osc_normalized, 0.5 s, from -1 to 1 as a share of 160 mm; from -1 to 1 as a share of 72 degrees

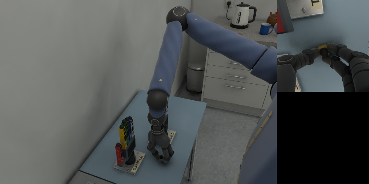R 528 56 22, -7 -4 -100, -100 8 6, 8, tips 0 -17 175, 15 18 178, -15 8 177. Base. Camera 176 768 941, 45 -70 -55, -85 -52 -4

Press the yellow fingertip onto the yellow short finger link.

[-0.004, 0.010, -0.001, 0.000, 0.000, 0.000, 0.80, 0.000, -0.077, 0.017, 0.000, 0.094, 0.026, 0.000, 0.058, 0.012, 0.000, 0.000, 0.000]
